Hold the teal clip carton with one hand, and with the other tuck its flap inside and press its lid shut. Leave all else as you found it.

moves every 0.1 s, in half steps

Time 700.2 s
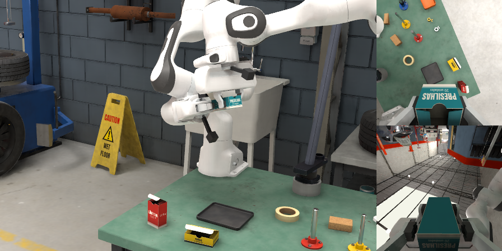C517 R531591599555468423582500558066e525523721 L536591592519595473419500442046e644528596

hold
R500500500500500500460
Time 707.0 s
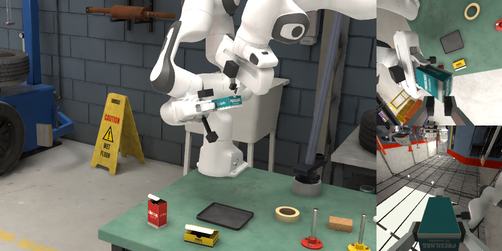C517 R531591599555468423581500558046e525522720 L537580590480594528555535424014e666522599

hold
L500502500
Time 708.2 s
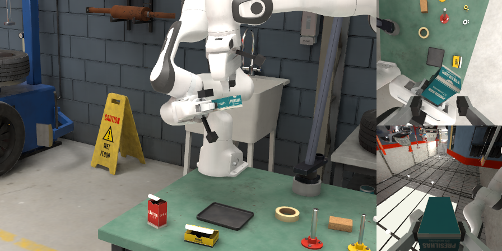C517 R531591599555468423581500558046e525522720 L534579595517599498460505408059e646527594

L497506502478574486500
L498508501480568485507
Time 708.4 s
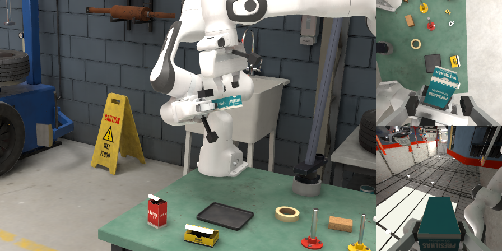C517 R531591599555468423581500558046e525522720 L534580596519597485436501423069e643528595

L501518497482556488500
L503528493487542492500
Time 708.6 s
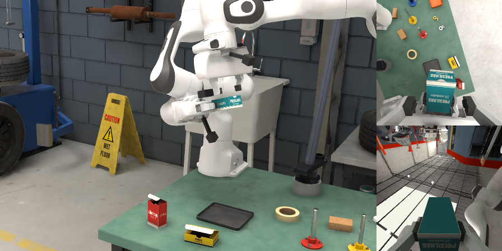C517 R531591599555468423581500558046e525522720 L534582595520595475422500437070e642529595

L506538491492522496500
L508544487
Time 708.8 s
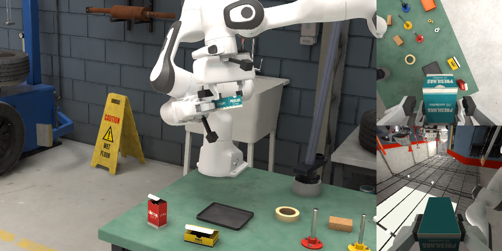C517 R531591599555468423581500558046e525522720 L535587594519594472419500442070e643528596

L508536487
L505522494500500500460
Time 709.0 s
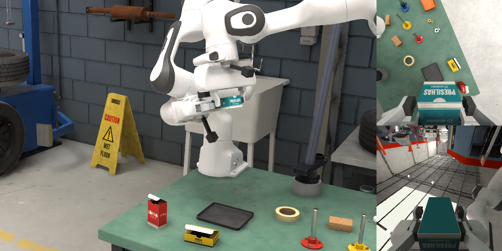C517 R531591599555468423581500558046e525522720 L536590593520594472419499442070e644528596

L502508499500500500460
L502502499500500500460
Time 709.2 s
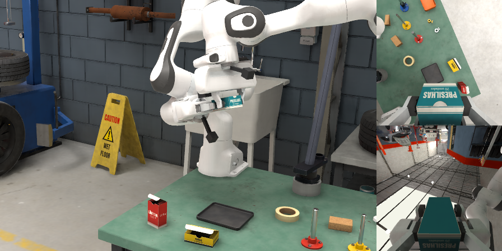C517 R531591599555468423581500558046e525522720 L536591593520594472419499442051e644528596

L500500500500500500460
L501500502500500500460
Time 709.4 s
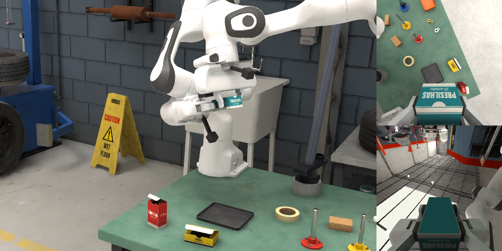C517 R531591599555468423581500559046e525522720 L536591592519594472419499442046e644528596

L501500502500500500490
L501500502500500500490
L500500500500500500490
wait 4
R500500500500502500524
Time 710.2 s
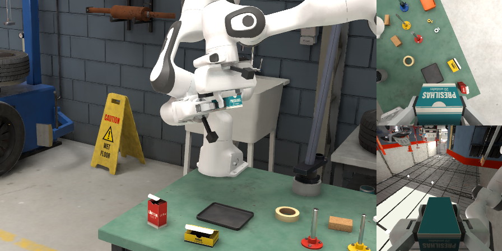C517 R531591599555468423581500558046e525522720 L536591592519594472419499442046e644528596

hold
hold
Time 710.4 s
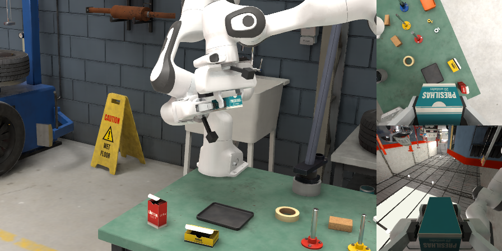C517 R531591599555468423582500558067e525522720 L536591592519594472419499442046e644528596

R500500500
hold
hold
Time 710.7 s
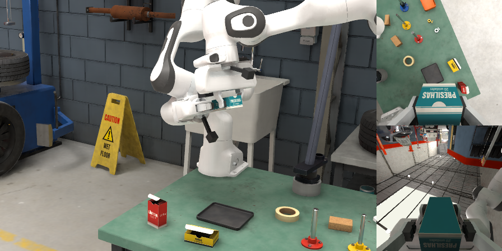C517 R531591599555468423582500558070e525522720 L536591592519594472419499442046e644528596

R492504510
R476514536e491504516
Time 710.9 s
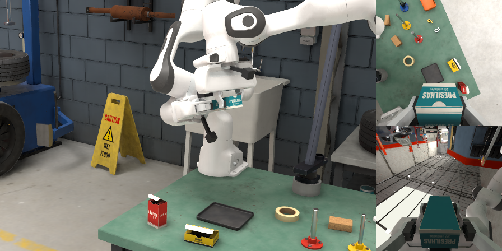C517 R529591601555468423582500558070e525523721 L536591592519594472419499442046e644528596

R459524557e490504524 L509514506501496502500
R454526564e493504522 L530552516506486505500
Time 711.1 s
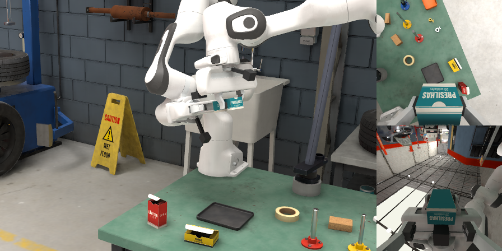C517 R525594607555468423582500558070e524523724 L537593593519594473420499439046e645528596

R458524558 L549586525508480509500
R469518546 L555598530510478510500
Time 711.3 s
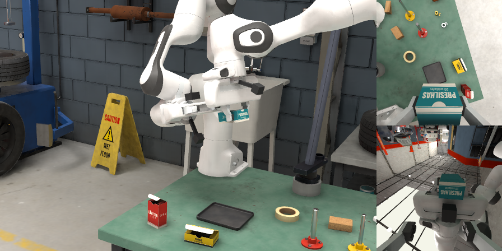C517 R520597614554468422582500557070e524523726 L543604596518596477426498433046e649526597

R479512529 L549596536509478513500
R489506512 L541594542510480510500
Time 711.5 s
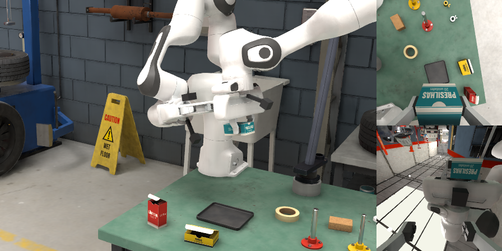C517 R518598616554468422582500557070e524524727 L548614601516597482432497427046e653525598

R498502504 L534596549508480509500
L529596556507480510500
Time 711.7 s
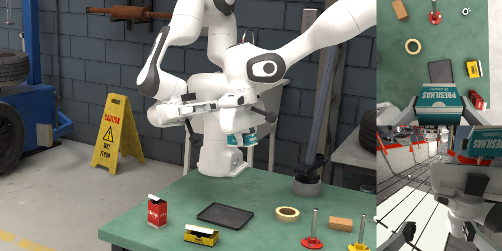C517 R518598616555468423582500558070e524524726 L552625606514598485438497421046e653525599

L525596561507480510500
L522596563508482509500
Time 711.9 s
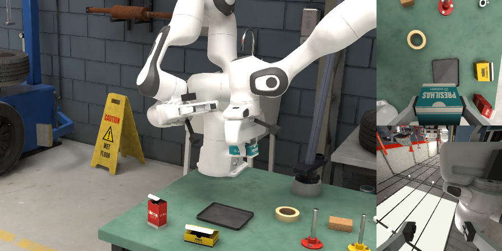C517 R518598616555468423582500558070e524524726 L554635613512599489445497417046e651525599

L522596563508482509500
L522594560507482510500
